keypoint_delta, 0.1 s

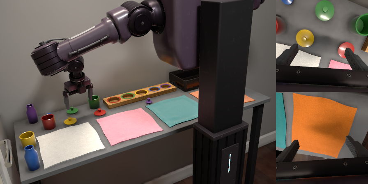R 400 492 1344, -5 100 -2, 77 5 64, 110. L -314 551 1158, -12 97 19, 77 -3 64, 110. Base. Camera 646, -3 41 91, 100 7 0

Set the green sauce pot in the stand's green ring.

R500500500 L517502524501497503494498513
